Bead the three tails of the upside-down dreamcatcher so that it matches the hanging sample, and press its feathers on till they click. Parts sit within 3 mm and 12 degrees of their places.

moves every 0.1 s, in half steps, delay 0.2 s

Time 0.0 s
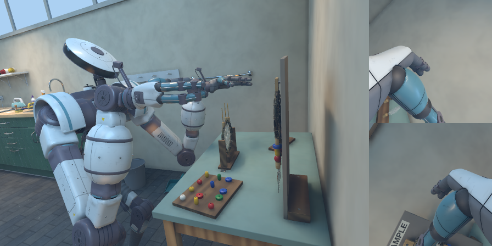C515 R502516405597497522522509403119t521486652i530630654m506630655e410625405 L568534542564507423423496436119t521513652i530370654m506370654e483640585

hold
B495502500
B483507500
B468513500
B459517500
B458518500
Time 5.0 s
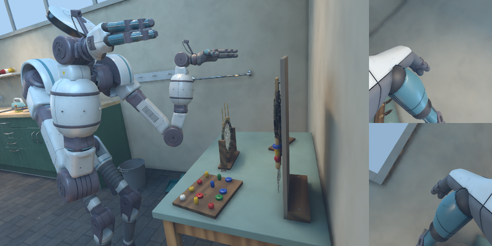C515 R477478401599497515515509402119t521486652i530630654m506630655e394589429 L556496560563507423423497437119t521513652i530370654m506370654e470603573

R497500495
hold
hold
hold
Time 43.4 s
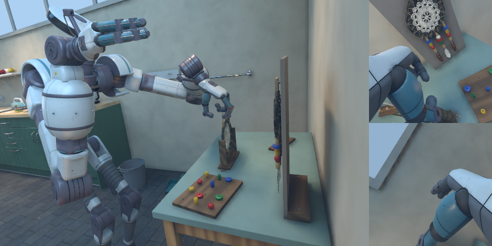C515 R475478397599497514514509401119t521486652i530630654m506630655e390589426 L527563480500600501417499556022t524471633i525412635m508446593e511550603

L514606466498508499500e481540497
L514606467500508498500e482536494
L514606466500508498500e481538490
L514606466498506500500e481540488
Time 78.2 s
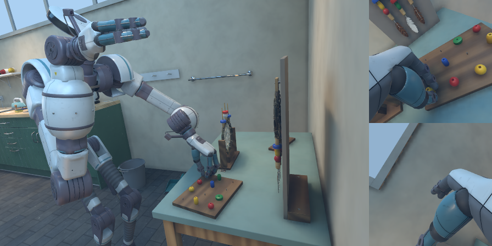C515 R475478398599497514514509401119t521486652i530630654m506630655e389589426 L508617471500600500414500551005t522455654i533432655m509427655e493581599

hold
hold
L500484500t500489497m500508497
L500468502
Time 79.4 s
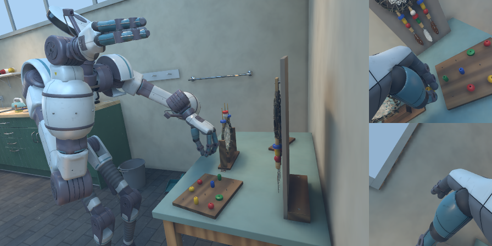C515 R475478398599497514514509401119t521486652i530630654m506630655e389589426 L511593479500600499413501550003t522453653i533433654m509427655e498573602

L520406555e522452530
L520408555e520454532
L520406555500498500500e518452531
L520406555500496500500e518450529
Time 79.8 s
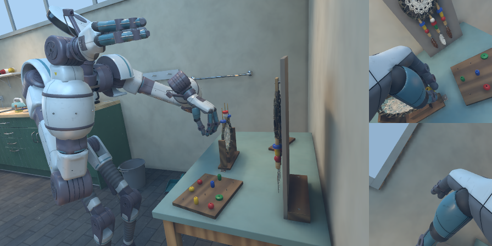C515 R475478398599497514514509401119t521486652i530630654m506630655e389589426 L515574490500600500412500548003t522453653i533433654m509427655e503564609

L524408556
L529412557502498501500i499503499m499509496e517432543
L538422562502496501500e514418563
L552434567e503428567
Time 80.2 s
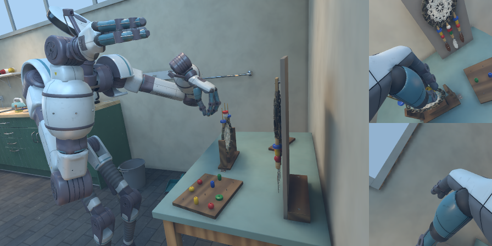C515 R475478398599497514514509401119t521486652i530630654m506630655e389589426 L520552503500600500411500547003t522453653i533433654m509427655e507550619

L565458570500496500500e488454573
L577478569
L582502564500498500500
L580518556500498500500
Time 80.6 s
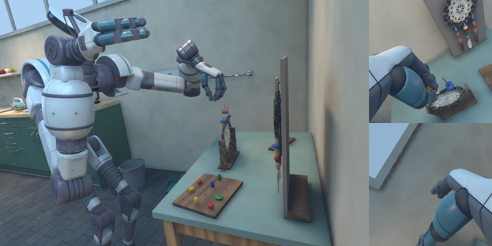C515 R475478398599497514514509401119t521486652i530630654m506630655e389589426 L531543516500600500410500544003t522453653i533433654m509427654e507540629

L562522540500498500500
L541516525
L519510510
hold
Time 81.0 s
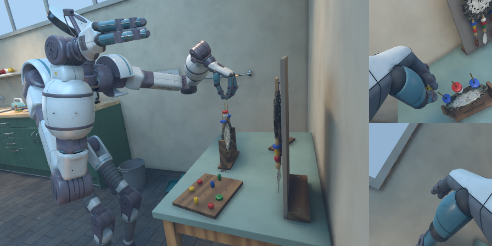C515 R475478398599497514514509401119t521486652i530630654m506630655e389589426 L545545526499600500410499544003t522453653i533433654m509427654e502537642

hold
hold
L500500498
L497502495
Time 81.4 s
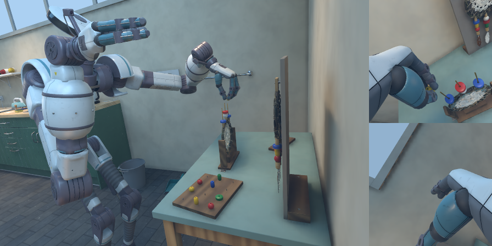C515 R475478398599497514514509401119t521486652i530630654m506630655e389589426 L547546527500600500410500543003t522453653i533433654m509427654e501536643

L494504491
L491504490500498500500
L493504489
L494504491
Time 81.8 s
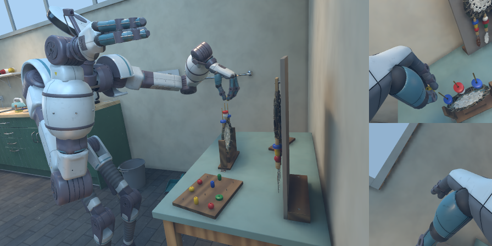C515 R475478398599497514514509401119t521486652i530630654m506630655e390589426 L546547526500600500410500543003t522453653i533433654m509427654e501537642

L494506491
L497506495
L499506496
L502506500
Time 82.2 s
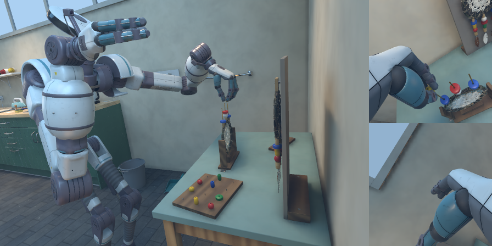C515 R475478398599497514514509401119t521486652i530630654m506630655e390589426 L545548524500600500410500543003t522453653i533433654m509427654e502538640

L504506501
L504506501
L504506501
L502508500
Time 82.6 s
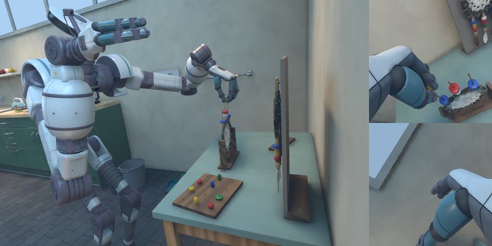C515 R475478398599497514514509401119t521486652i530630654m506630655e390589426 L545549524500600500410500543003t522453653i533433654m509427654e502539640

L500508500
L498510500
L500510500
L500512500
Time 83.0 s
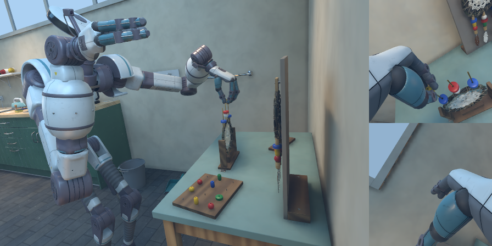C515 R475478398599497514514509401119t521486652i530630654m506630655e389589426 L546551524500600500410500543003t522453653i533433654m509427654e502539641

L500512500
L500512500
L500510500
L500512500
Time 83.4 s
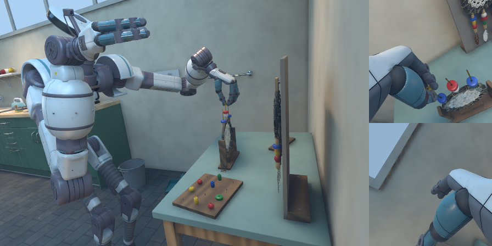C515 R475478398599497514514509401119t521486652i530630654m506630655e389589426 L545553524500600500410500543003t522453653i533433654m509427654e501540642

L500512500
L500512500
L500512500
L500512500
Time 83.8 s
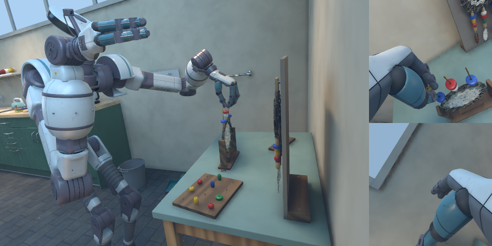C515 R475478398599497514514509401119t521486652i530630654m506630655e389589426 L546556524500600500409500543003t522453653i533433654m509427654e500540642

L500512500e498496507
L500508500
hold
hold
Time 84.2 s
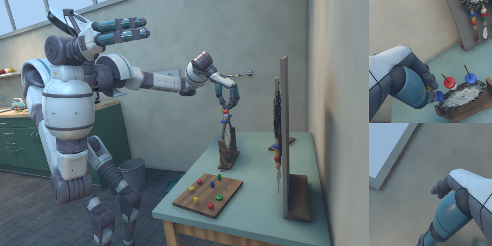C515 R475478398599497514514509401119t521486652i530630654m506630655e389589426 L546558524500600500410500543003t522453653i533433654m509427654e500541643

L500502500t500488496i500502500
L500512500
L500522500
L500528500i499504498
L500528500t500492498i499503499m500506498
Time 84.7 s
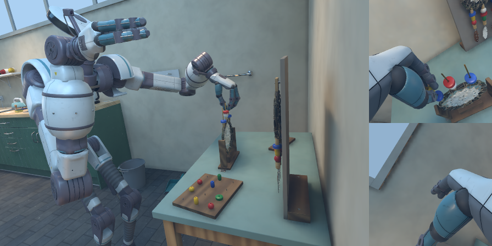C515 R475478398599497514514509401119t521486652i530630654m506630655e390589426 L545559524500600500410500543002t522453653i534432655m509427654e500541643

L500518500t500497499i500501500m500502499
Lt500501500i500499500m500499500
hold
Li500498500m500499500
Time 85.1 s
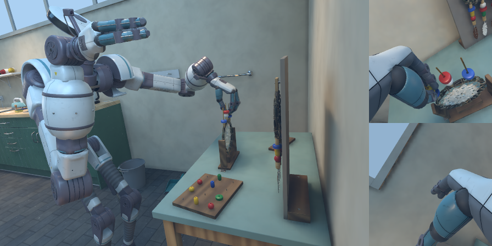C515 R475478398599497514514509401119t521486652i530630654m506630655e390589426 L546564524500600500409500542003t522453653i534432655m509428654e498542644

Lt500501500i500498500m500499500
Lt500503500i500496500m500497500
Lt500508500i500490500m500493500
Lt500510500i499486500m500489500
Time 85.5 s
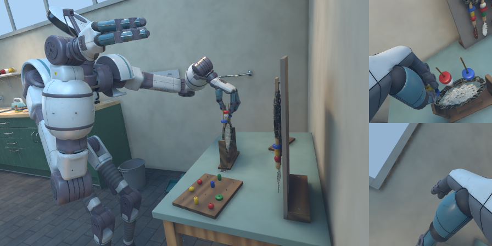C515 R475478398599497514514509401119t521486652i530630654m506630655e389589426 L545564524500600500409500543006t522454653i535430655m509426654e498542644

Lt500507500i499491500m500493500
Li499498500m500498500
Lm500502500
Lm500503500
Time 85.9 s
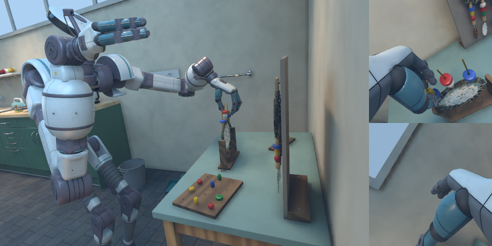C515 R475478398599497514514509401119t521486652i530630654m506630655e390589426 L545564524500600500410500543026t522463653i534418655m509416654e498542644

hold
hold
hold
hold
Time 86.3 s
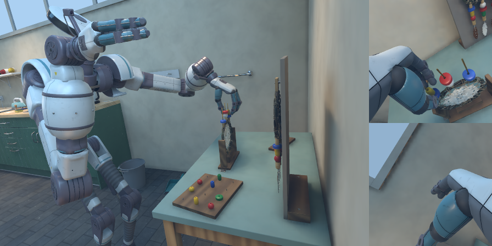C515 R475478398599497514514509401119t521486652i530630654m506630655e390589426 L545564524500600500410500543025t522464653i533420655m509419654e498542644

hold
L500484500
L500464500
L498432499
L494410491t500499500i500502500m500501500
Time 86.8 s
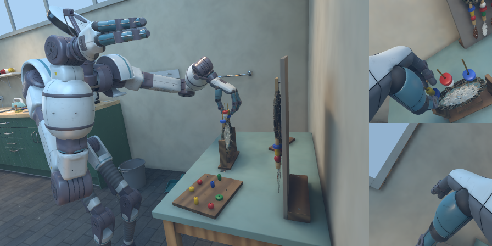C515 R475478398599497514514509401119t521486652i530630654m506630655e390589426 L545563524500600500410500543024t522464653i533420655m509419654e499542644

L484406469500502500500t500498500i500501500m501500500
L472418445500506500500t500494498i500503499m500502499e541490426
L462444423t500499500i500501500m500502500e543498409
L457470412502506500500t500498500i500502500m500501500
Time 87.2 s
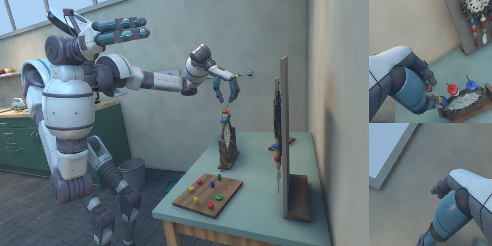C515 R475478398599497514514509401119t521486652i530630654m506630655e390589426 L544547521500600499410501543023t522463653i533421655m509420654e503539637

L455510410500508500500t500495499i500503499m500502499
L456540414500508500500t500502500i500499500m500500501
L457562418500508500500m500500501
L459566420500506500500
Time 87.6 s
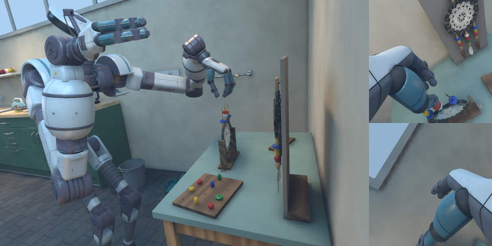C515 R475478397599497514514509401119t521486652i530630654m506630655e389589426 L535540504501600500412501547017t522460653i533423654m509421654e511541618

L459566420500506500500t500502501e499538440
L459566420500506500500e497536441
L459566420498506500500e493538440
L458566422498506500500e489540439
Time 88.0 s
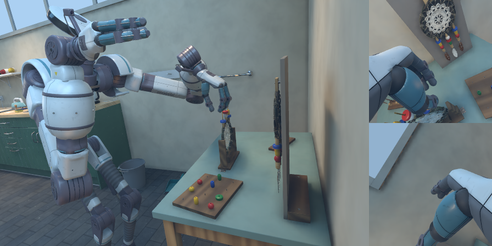C515 R475478398599497514514509401119t521486652i530630654m506630655e390589426 L526553487500600500414500552021t521463653i533421654m509421655e511549604

L458564422500506500500e489538439
L460566422500508500500e486538437
L459566420498508500500e484538438
L459566420498506499500e480536439
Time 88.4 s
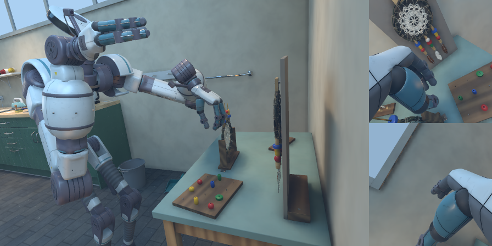C515 R475478398599497514514509401119t521486652i530630654m506630655e389589426 L518566471500600500417500555021t521463653i533421654m509421655e510557591

L459564420500506498500e480532437
L458564422500506500500e478532437
L460566422498506500500e474532438
L460566422498506499500e473530441
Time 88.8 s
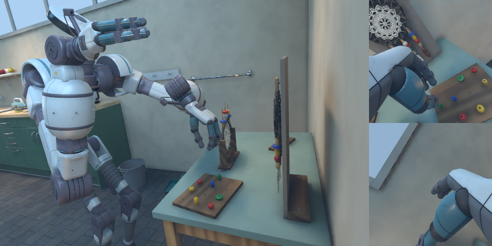C515 R475478398599497514514509401119t521486652i530630654m506630655e390588426 L509580454500600500419500559021t521463653i533421654m509421655e506564577

L460564423498506499500e473528441
L461560427498506500500e471526443
L471546443498504500500e477518456
L482530463
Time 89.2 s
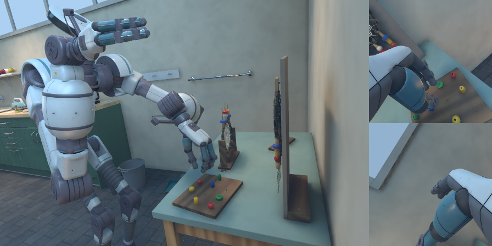C515 R475478398599497514514509401119t521486652i530630654m506630655e389589426 L500594437500600500422500563021t521463653i533421654m509421655e501570564

L494514483498502499500
L497504495
hold
L500500502500500500500
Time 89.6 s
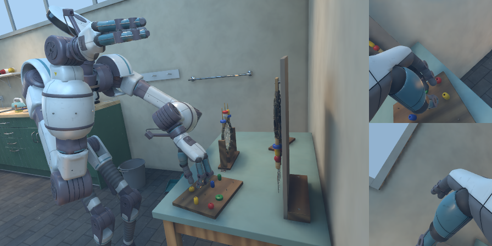C515 R475478398599497514514509401119t521486652i530630654m506630655e389589426 L496601428500600500424500565021t521463653i533421654m509421655e497573557

L500502500
L497514495
L494526491
L491540488
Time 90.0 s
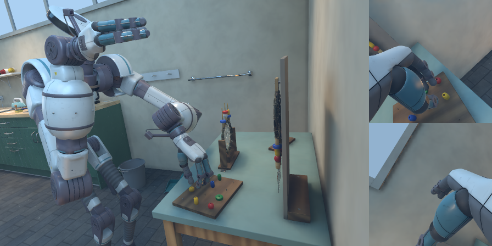C515 R475478398599497514514509401119t521486652i530630654m506630655e389589426 L496602428500600500424500565021t521463653i533421654m509421655e497573557

L491548488
L494548491
L497540497500500500500
L498532500e497508505
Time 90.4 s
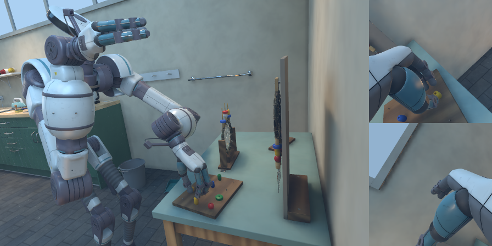C515 R475478398599497514514509401119t521486652i530630654m506630655e389589426 L494610426500600500424500565021t521463653i533421654m509421655e494576556

L498526500
L502514500
L500506500
hold
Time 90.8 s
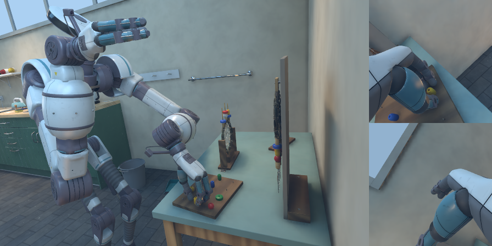C515 R475478398599497514514509401119t521486652i530630654m506630655e390589426 L494616426500600500424500565021t521463653i533421654m509421655e493579557

L500500500
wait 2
Lt500498500i500501500m500502500
L498500500t500494500i500504500m500505500
Lm500505500
Lt500495500i500505500m500505500
Lt500495500i500505500m500505500
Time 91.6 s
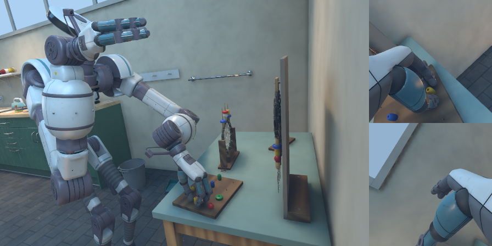C515 R475478398599497514514509401119t521486652i530630654m506630655e390589426 L494617426500600500424500565018t521461653i533422655m509423655e492579557

Lt500495500i500505500m500505500
Lt500500499i500505500m500501500
Lt500500499i500505500
Lt500494498i500501499m500503498
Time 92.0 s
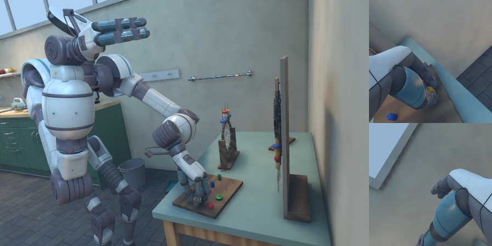C515 R475478398599497514514509401119t521486652i530630654m506630655e390589426 L493617426500600500424500565007t522456654i533428655m509429655e492579557

Lt501489498i499502499m500506498
Lt501488498
Lt501491498i499503499
hold
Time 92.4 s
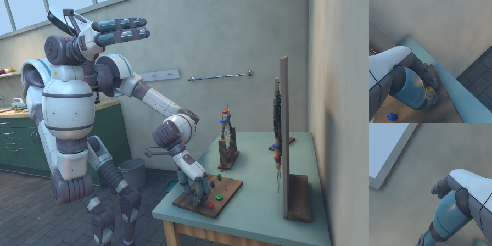C515 R475478398599497514514509401119t521486652i530630654m506630655e390589426 L493617426500600500424500565005t522455653i534430655m509429655e492579557

Lt500492497
hold
L500498500
L500486500
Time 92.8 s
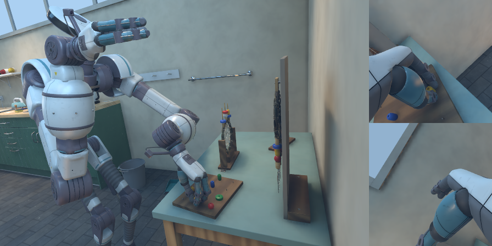C515 R475478398599497514514509401119t521486652i530630654m506630655e390589426 L493617426500600500424500565005t522454654i533429655m509429655e492579557

L500470500
L503452503
L507444511
L515440527500498500500e522474515
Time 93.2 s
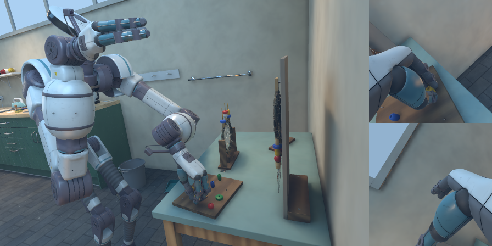C515 R475478398599497514514509401119t521486652i530630654m506630655e390589426 L494614426500600500424500565005t522454653i533429655m509429655e493578556

L523440544500496500500e528472530
L534434560500494500500
L536434569502492501500t500490497i499505498m499506497
L539430571500492502500t500489497
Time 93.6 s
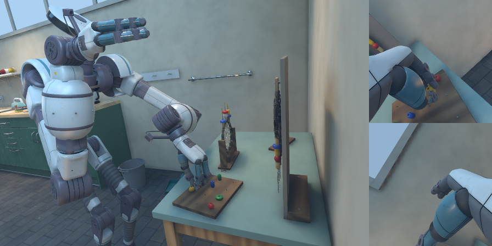C515 R475478397599497514514509401119t521486652i530630654m506630655e389589426 L496601431501600499423501564005t522454653i533429655m509429655e497573560

L539430571500494502500t500488497m499507497e527468551
L539430571502494500500i499505498e530464552
L539428571502492500500t500488496e527462549
L539430571502492501500
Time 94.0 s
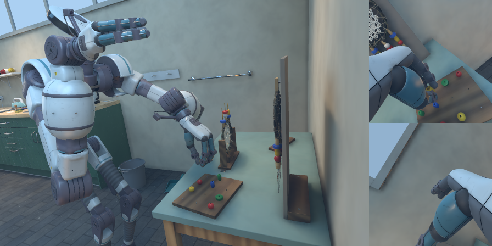C515 R475478398599497514514509401119t521486652i530630654m506630655e389589426 L504587445500600499420500560004t522454653i533430654m509430655e503569571

L539428571502494501500
L539430571502494500500
L539428571500492500500
L539430571500492500500e519458551
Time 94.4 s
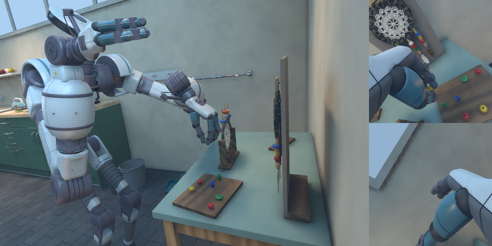C515 R475478398599497514514509401119t521486652i530630654m506630655e389589426 L512573460500600500417500556004t522454653i533429654m509430655e508561581

L539430571502492501500
L539428571502494501500t500491497m500506497
L540430570500494500500t499492498i499504499m500505498
L542438576500492500500
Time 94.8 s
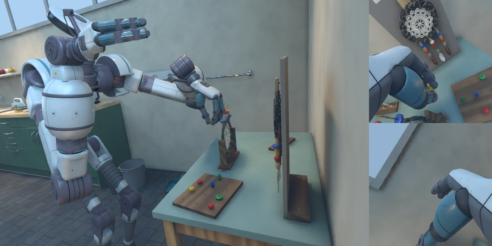C515 R475478398599497514514509401119t521486652i530630654m506630655e390589426 L520558475500600500414500551004t522454653i533430654m509430655e511553592

L543448580502490500500
L546470583502492500500e494470576
L545492581500494500500e487478586
L535504565500496500500
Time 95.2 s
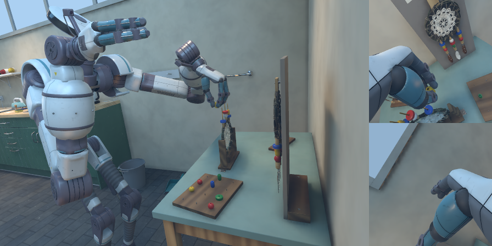C515 R475478398599497514514509401119t521486652i530630654m506630655e390589426 L529545491500600499411500546005t522454654i533430655m509430655e513547604

L521510544
L511506518502498500500t500490497
Lt500492497
L500502498
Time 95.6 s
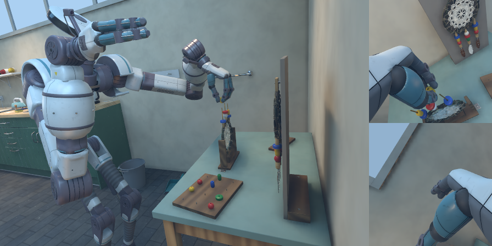C515 R475478398599497514514509401119t521486652i530630654m506630655e389589426 L536544505500600499410501544005t522454654i533430655m509430655e510544619

hold
hold
L497502497
L496506493
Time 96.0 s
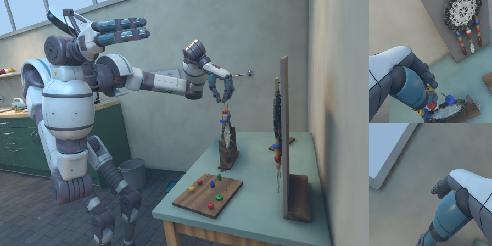C515 R475478397599497514514509401119t521486652i530630654m506630655e389589426 L537545505500600500410500543005t522454653i533430655m509430655e510544619

L494508491
L494508493
L494508493
L496508493498500500500
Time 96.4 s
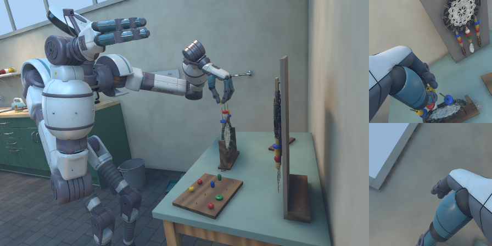C515 R475478398599497514514509401119t521486652i530630654m506630655e389589426 L536546504500600500410500543005t522455653i533430655m509430655e510544618

L496508493
L496508493
L497508495
L500508498
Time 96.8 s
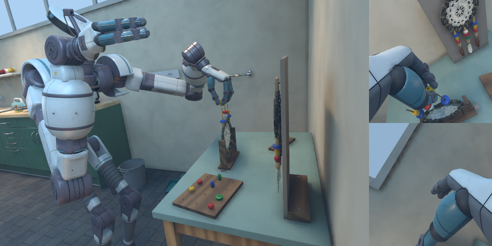C515 R475478398599497514514509401119t521486652i530630654m506630655e389589426 L535547503500600500410500543005t522455653i533430655m509430655e510545617

L502506500
L504506501
L504506501
L502508501
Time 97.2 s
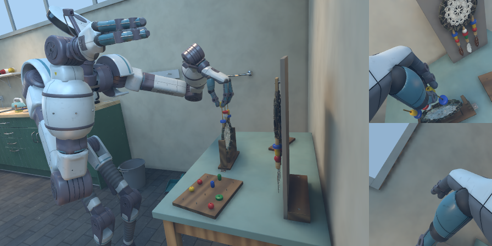C515 R475478398599497514514509401119t521486652i530630654m506630655e389589426 L535549502500600500410500543005t522455653i533430655m509430655e509546617

L502508500
L500510500
L500510500
L500512500
